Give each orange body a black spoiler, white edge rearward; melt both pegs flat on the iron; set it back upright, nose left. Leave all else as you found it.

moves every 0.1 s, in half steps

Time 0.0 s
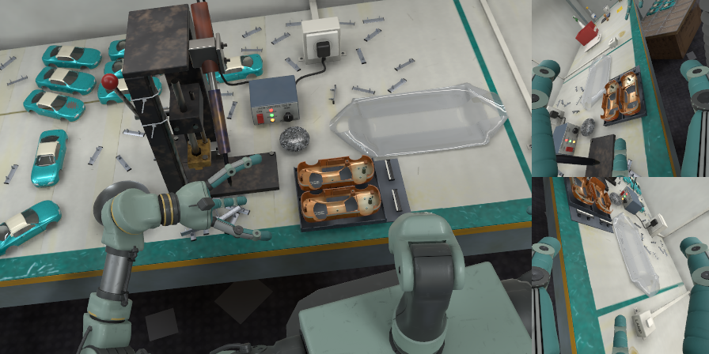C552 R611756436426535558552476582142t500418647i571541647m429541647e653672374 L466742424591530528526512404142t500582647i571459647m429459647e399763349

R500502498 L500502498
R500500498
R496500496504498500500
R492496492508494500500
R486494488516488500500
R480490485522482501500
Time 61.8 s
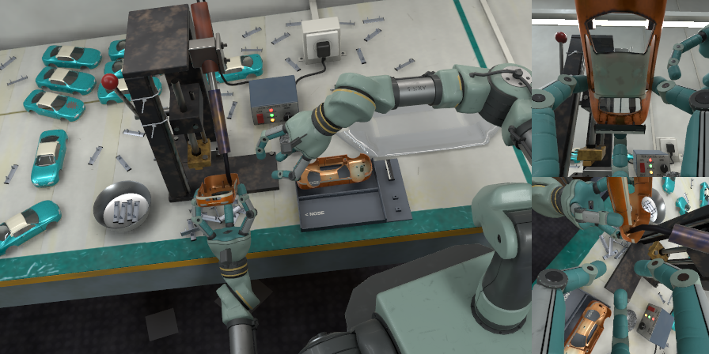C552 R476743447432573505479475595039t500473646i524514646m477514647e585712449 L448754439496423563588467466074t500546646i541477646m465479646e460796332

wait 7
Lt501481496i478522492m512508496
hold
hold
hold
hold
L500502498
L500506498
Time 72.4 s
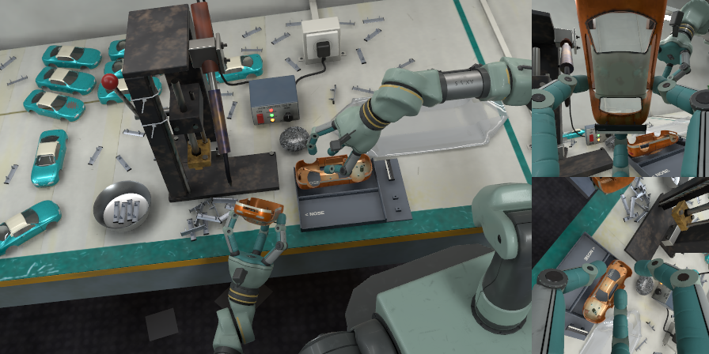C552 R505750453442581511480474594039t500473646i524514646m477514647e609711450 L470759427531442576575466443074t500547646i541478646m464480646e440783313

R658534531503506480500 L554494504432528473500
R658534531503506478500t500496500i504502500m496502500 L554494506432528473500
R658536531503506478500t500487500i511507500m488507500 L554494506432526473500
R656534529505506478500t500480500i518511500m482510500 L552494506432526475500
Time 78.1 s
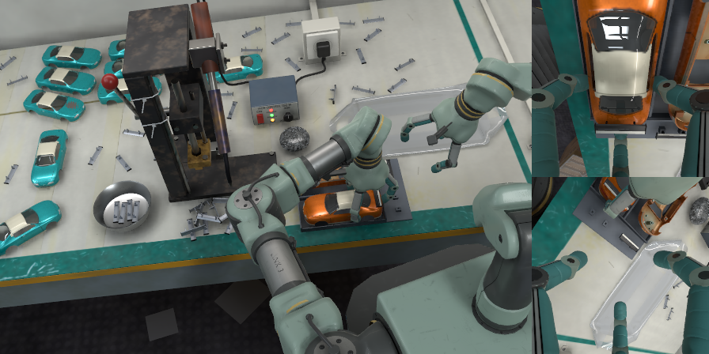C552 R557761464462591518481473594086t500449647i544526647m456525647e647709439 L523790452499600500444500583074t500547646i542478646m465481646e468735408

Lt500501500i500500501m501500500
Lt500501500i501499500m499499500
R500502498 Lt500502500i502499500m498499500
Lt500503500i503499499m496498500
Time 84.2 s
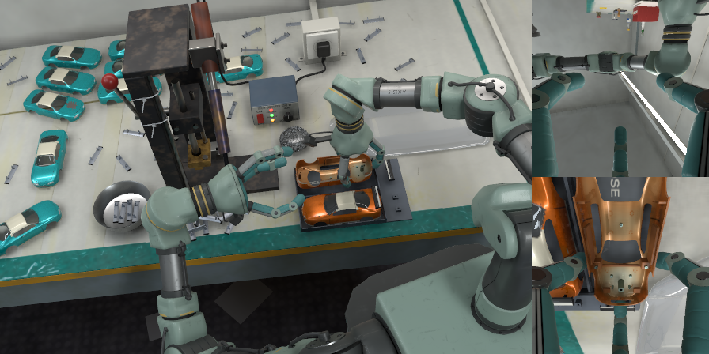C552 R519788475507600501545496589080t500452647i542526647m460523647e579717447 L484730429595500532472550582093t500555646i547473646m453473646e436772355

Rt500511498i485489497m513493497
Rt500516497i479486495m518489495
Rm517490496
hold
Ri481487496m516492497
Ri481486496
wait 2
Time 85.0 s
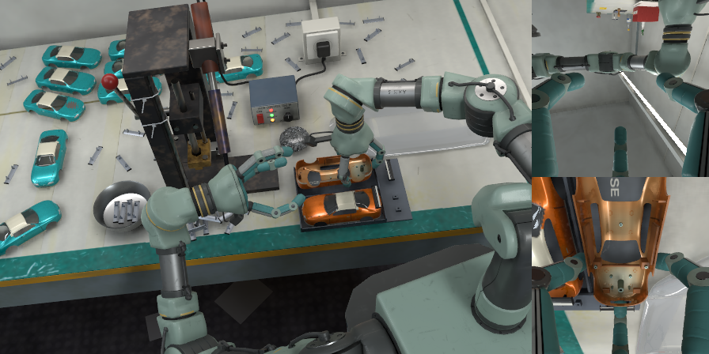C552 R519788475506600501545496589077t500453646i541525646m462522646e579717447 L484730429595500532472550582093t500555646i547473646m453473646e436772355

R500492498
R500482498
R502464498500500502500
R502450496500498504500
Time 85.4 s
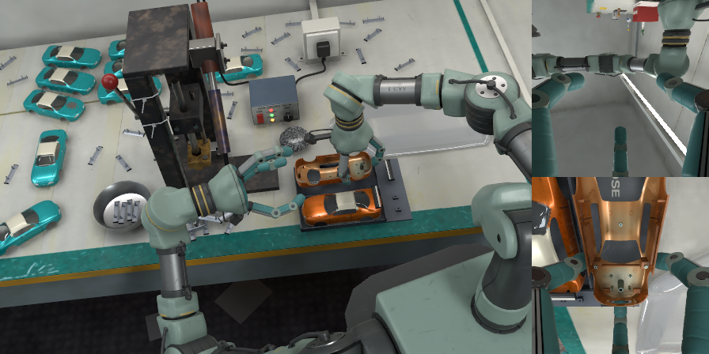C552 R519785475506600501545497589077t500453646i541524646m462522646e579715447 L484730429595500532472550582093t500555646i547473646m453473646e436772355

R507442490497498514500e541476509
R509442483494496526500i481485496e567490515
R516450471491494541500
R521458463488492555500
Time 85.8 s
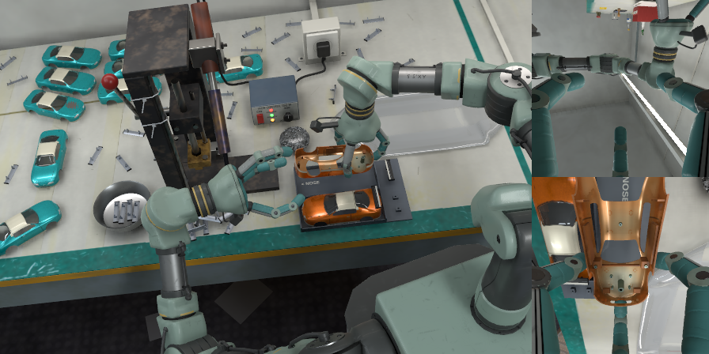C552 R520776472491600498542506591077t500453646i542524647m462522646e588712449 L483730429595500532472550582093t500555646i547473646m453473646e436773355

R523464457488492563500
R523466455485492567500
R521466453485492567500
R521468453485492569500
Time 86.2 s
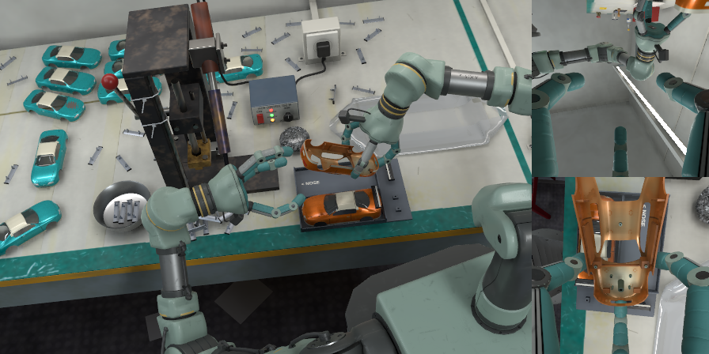C552 R522770465456589489532527591077t500453646i542524647m462522646e612722450 L484730429595500532472550582093t500555646i547473646m453473646e436773355

R521468453485492569500
R523470453485490569500
R521470453487490567500 L506500500
R521472453487490567500 L514502503
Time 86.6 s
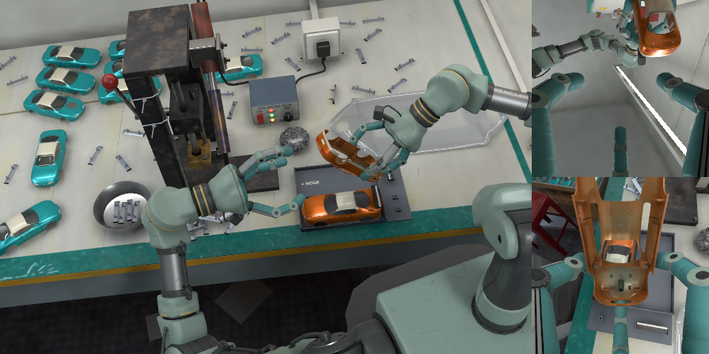C552 R524764457427565480513543590077t500453646i542524647m462522646e630736444 L484730429595500532472550582093t500555646i547473646m453473646e436773355

R519472453487492567500 L537500511
R519472455485492569500i481485495m514491497 L561502518e534516532
R517472455485492567500 L588500528
R517474457486492565500 L606500533
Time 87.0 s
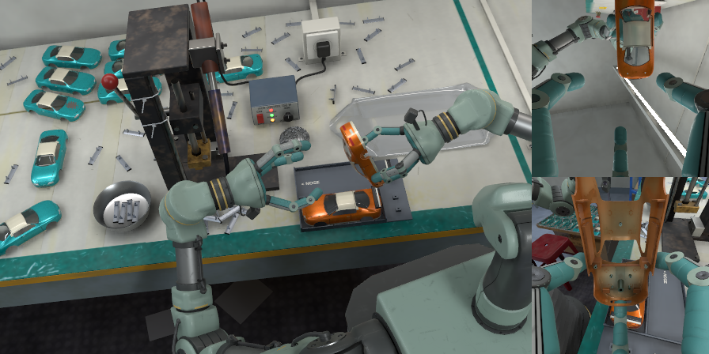C552 R527758449409532472491550586077t500453646i542524646m462522646e640752434 L494730433595500532472550582093t500555646i547473646m453473646e440775359

R515478463490492557500 L612500536
R512482469491494545500 L608500533
R507488480494496530500 L588500526
R503494488 L565500518500500498500
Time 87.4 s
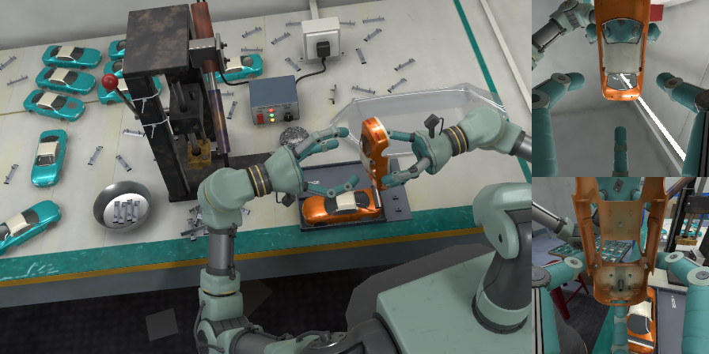C552 R529755445405507468476550583077t500453646i542524646m462522646e642764425 L511730438595500532472550582093t500555646i547473646m453473646e449777367

Ri482484495 L538500509
R498500496
hold
hold
hold
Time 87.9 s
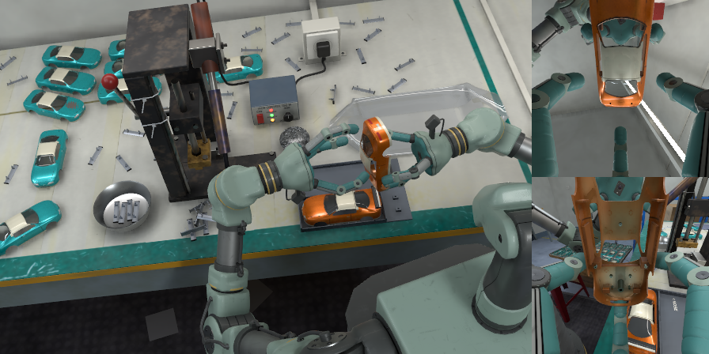C552 R528754444405506468475550583077t500453646i542524646m462522646e641765425 L514730439595500532473550582093t500555646i547473646m453473646e451778369

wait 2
L498502498
hold
L496502498
hold
Rm513492498
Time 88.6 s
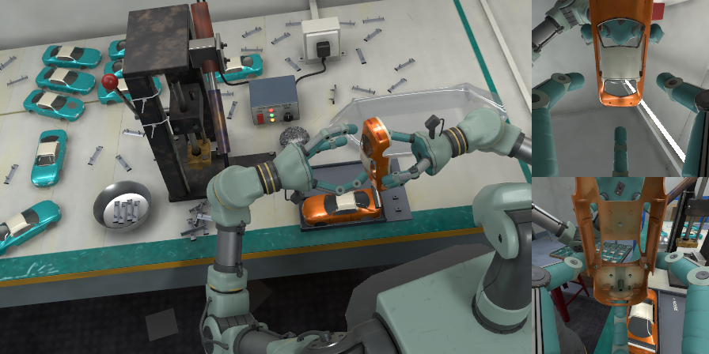C552 R528754444405506468475550583077t500453646i542524646m462522646e641765425 L514730439595500532473550582093t500555646i547473646m453473646e451778369

hold
hold
L508500501
L516500503
L532498508502500500500
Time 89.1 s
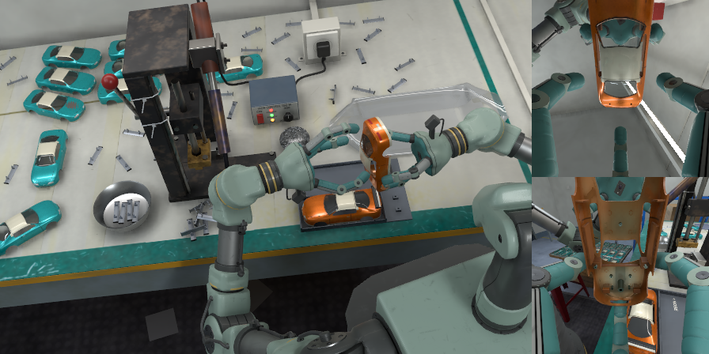C552 R528754444405506468475550583077t500453646i542524646m462522646e641765425 L515730440595500532473550582093t500555646i547473646m453473646e451778370

L539498511e529506522
L545498513
L543500511
L534500508
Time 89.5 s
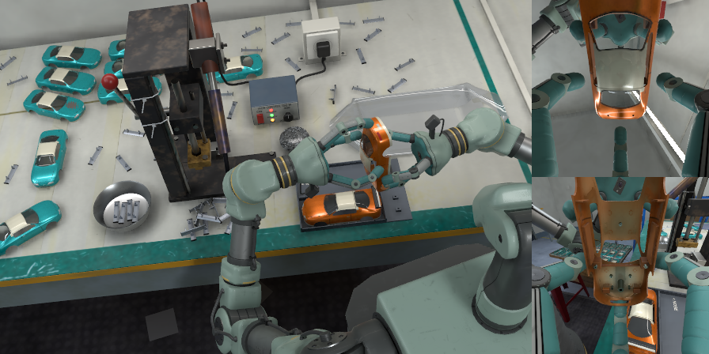C552 R529754444405506468475551583077t500453646i542524646m462522646e641765425 L522729442595499532473550582093t500555646i547473646m453473646e456779373

L524500506
Rt501516497i481483495m512492498
Lt500495500i496502500m504502500
Lt500488500i489506500m511506500
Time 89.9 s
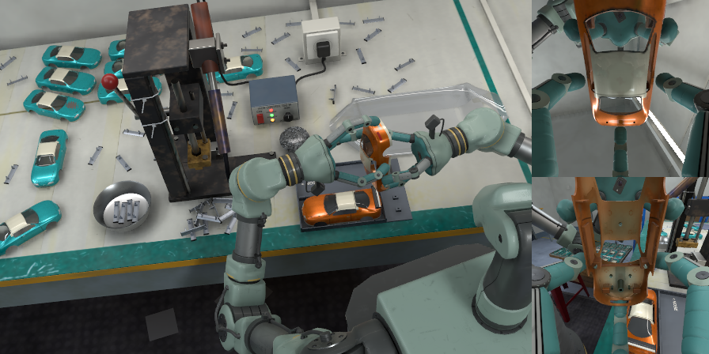C552 R529754444405506468475550583077t500453646i541524646m462522646e641765425 L524729443595499532473550582089t500552646i545474646m455474646e458779375

Lt500488500
Lt500493500i494504500m506503500
Lt500495499i492506499m506503499
Lt500488498i483512496m514508497
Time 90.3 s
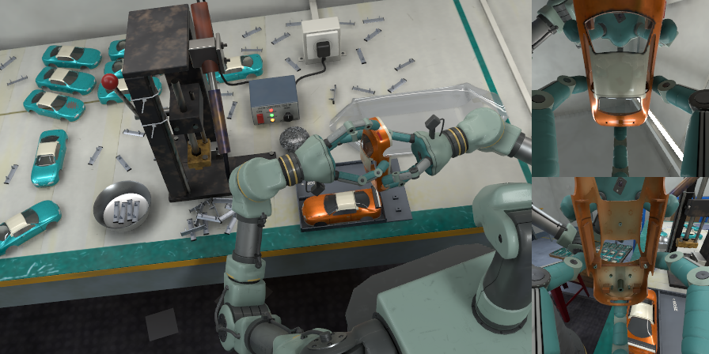C552 R529754444405506468475550583077t500452646i542524646m462522646e641765425 L524729443595500532472550582075t500547647i541475647m464479646e458779375

Lt500481496i476516493m520512494
Lm518510495
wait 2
Rt500508499i490491498m506496499
Rt500499500i500500501m501500500
Rt500499500i501501500m499501500
Rt500498500i502501500m498501500
Rt500497500i503501500m497502500 Li478516494
R498502498t500494500i506503500m492505500
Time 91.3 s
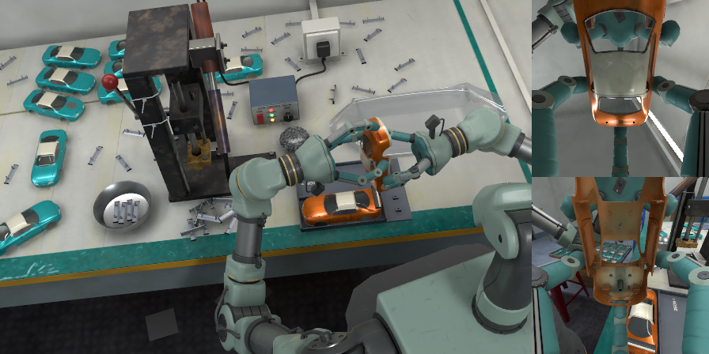C552 R529754444405506468475550583085t500448646i544526647m458524647e641765425 L524729443595500532473550582072t500546646i540476646m466480646e458779375

Rt500494500i505502500
Rt500497500i502501500m495503500
hold
Rt500501500
Li478517493
hold
R504500498
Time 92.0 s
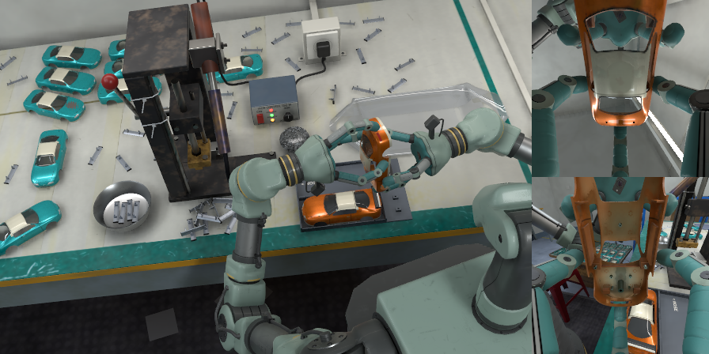C552 R528754444405506468475550583094t500445646i548527647m452527647e641765425 L524729443595500532473550582072t500546646i540477646m466480646e458779375

R510500501
R524500506 L500502498
R543498513
R561498520502500494500 L500508502500500506500
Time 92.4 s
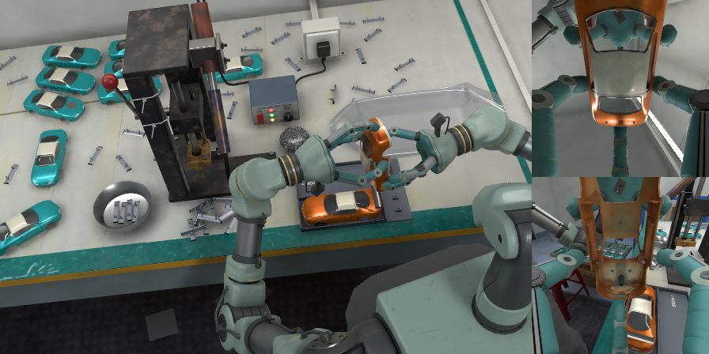C552 R533754446405506468475550583094t500445646i548527647m452527647e643764424 L524729443595499532473550582072t500546646i540477646m466480646e458779375

R570500527505502484500 L497516508497502516500
R568504529508504470500t500505500i496498500m504498500 L497528516494504530500
R560508532509506455500 L492542528491506545500
R554508534512508443500i496498500m504498500 L492554534488506557500i478517494
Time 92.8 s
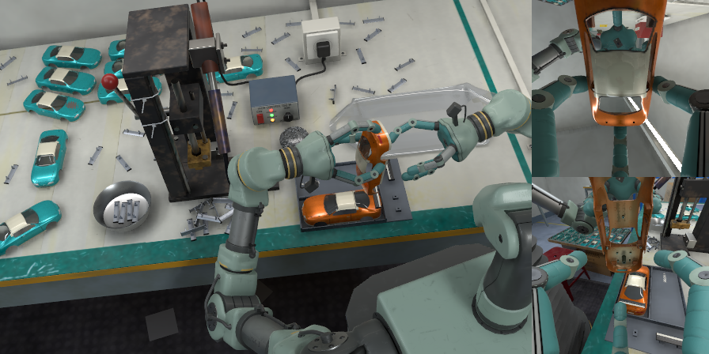C552 R543755451407524471486550585087t500449646i545526647m455526647e651756425 L524735446594517529466547581072t500546646i540477646m466480646e453773377

R550510535512508435500t500505500i496498500m504498500 L489560539488506565500
R548512535515510431500t500502500 L491562540487508569500
R548512533515510431500t500508500i490494499m510494499 L491562540487508569500
R546512535515510431500t500502500i497498500m503498500 L491564540487508569500
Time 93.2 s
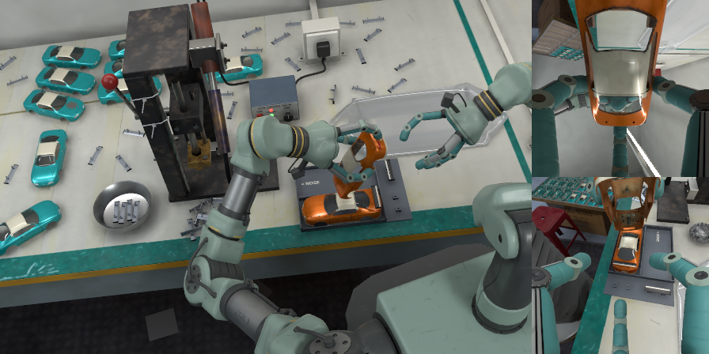C552 R552758457422559479509544589073t500455646i538522646m462522646e654740430 L522746453582553523453538580072t500546646i541477646m466480646e446756386

R546512535515510431500t500500501i501500500m499500500 L491564540487508569500
R544514535515510431500t500498500 L493564542487508569500
R544514535515510431500 L493564542487508569500
R544514533515510431500i501501500m499501500 L493566542487508569500
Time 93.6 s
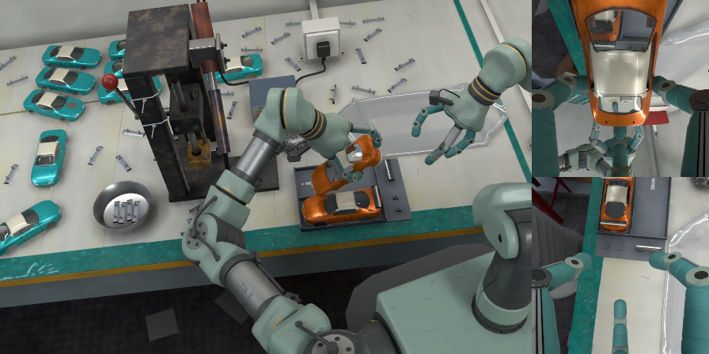C552 R560761464449585488529530591077t500454647i541523647m459523646e650727436 L520758460556582514445524580072t500546646i541477646m466480646e449739397

R544514533515510431500 L493566540487508569500i478518494m515509496
R542514533515510433500 L493566540487508569500
R540514533512510437500 L495566540487506569500
R532512526512508445500 L495566540487506567500
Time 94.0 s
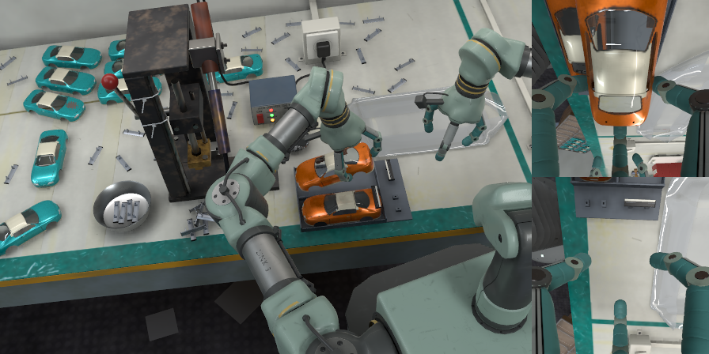C552 R568764470484599497542510590078t500453647i541523647m459524646e642716442 L518770466521598505443508581072t500546646i541477646m467480646e461725407

R525510520509506459500 L497566538488506561500
R515506511506504472500 L496564534491506549500
R508504505 L496562526496504536500
L497554520499502522500
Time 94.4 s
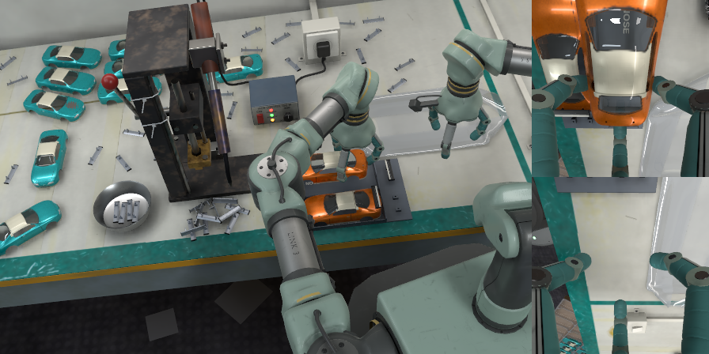C552 R571765472500600500545500590078t500453647i541523647m459524646e636710444 L517780472494600499444497583072t500546646i541477646m467480646e479720414

L499544512
L500530506
hold
Li477518493m514509496
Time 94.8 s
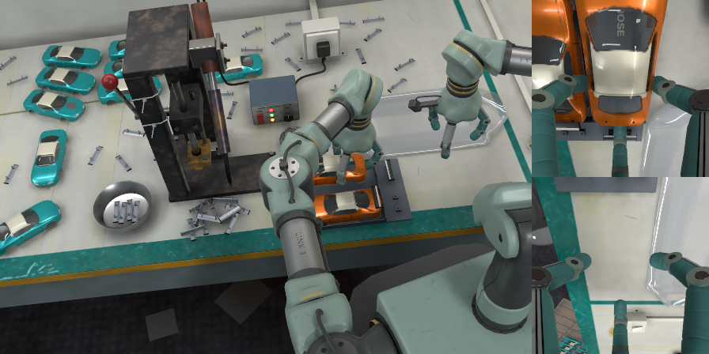C552 R571765472500600500544500590078t500453647i541523647m459524646e636710444 L516785473491600499445496583072t500546646i541477646m467480646e484723415

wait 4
L500498498
Lt501481496m513509497
hold
hold
hold
L500504496
L500508496
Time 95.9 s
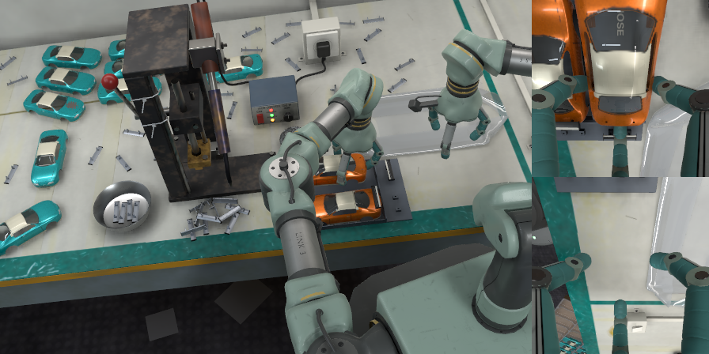C552 R571765472500600500544500590078t500453647i541523647m459524646e636710444 L517785474492600499445496583073t500546646i541477646m466480646e484723415

L500516496
L500522498500500498500
L500524498
L500524498e506526498
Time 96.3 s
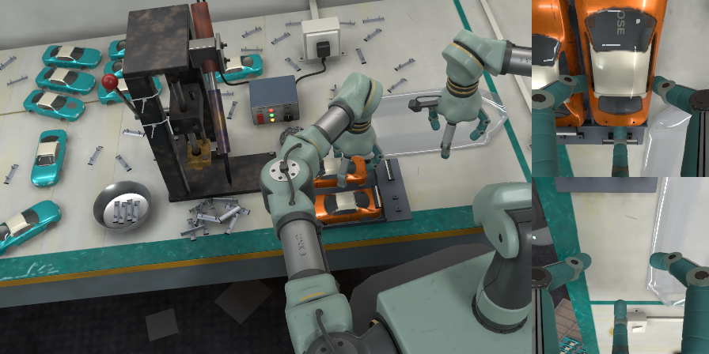C552 R571765472500600500544500590078t500453647i541523647m459524646e636710444 L517788473492600499445496583073t500546646i541477646m466480646e484725414

L500518498e506520498
L500514498
hold
Lt501481496i477519493m512509497
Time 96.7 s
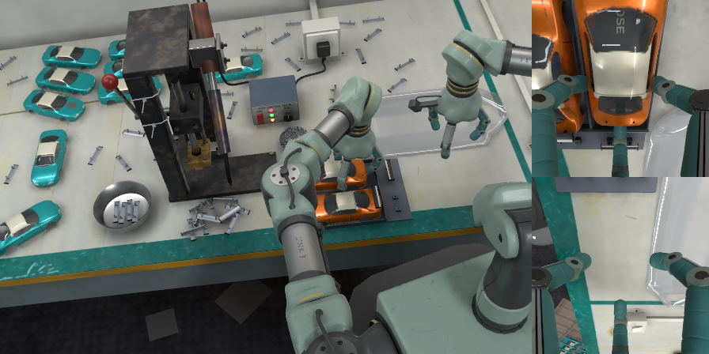C552 R571765472500600500544500590078t500453647i541523647m459524646e636710444 L517791474493600499444496583073t500546646i541477646m466480646e484727414

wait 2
Lt500490499i488510498m506504499
Lt500499500i500500501m501500500
Lt500501500i501499500m499499500
Lt500502500i502499500m498499500
Lt500503500i503499500m497498500
L498502498502498500500t500505500i504498500m492495500
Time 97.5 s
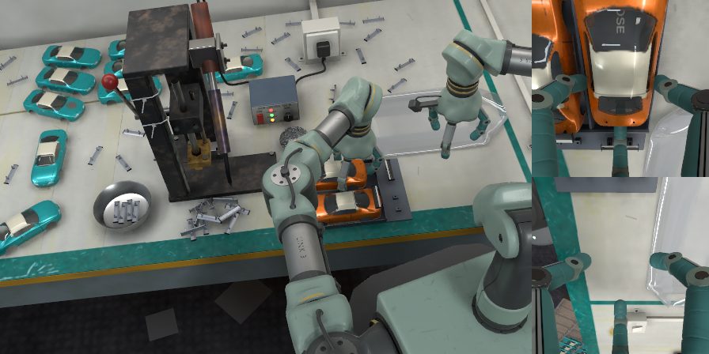C552 R571765472500600500544500590078t500453647i541523647m459524646e636710444 L517791474492600499445496583078t500550647i543475647m464479646e484727414

Lm492495500
L500500498t500501500
L500500496500500500500t500499500i503498500
hold
